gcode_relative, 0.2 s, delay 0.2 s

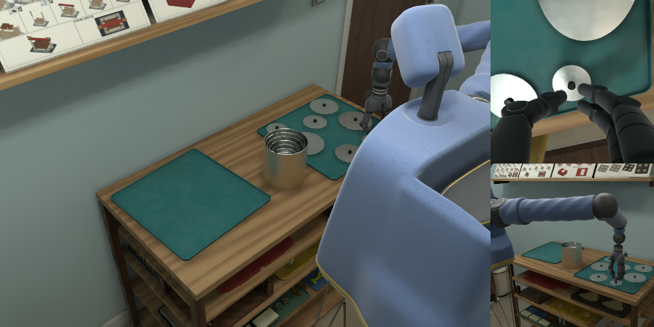R 614 -605 898, -8 3 -100, -28 -96 0, 16, tips 0 -20 177, 15 18 178, -15 19 178. Base. Camera -423 816 2081, 63 -46 -63, -59 -81 -1

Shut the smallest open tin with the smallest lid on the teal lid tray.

G91 G1 X0.1 Y-0.4 Z-11.5 A0.0 B0.0 C0.0 S6.2
M100 (thumb) 0.0 5.0 0.6
M100 (index) 0.0 -5.1 0.0
M100 (middle) 0.0 -5.2 0.2
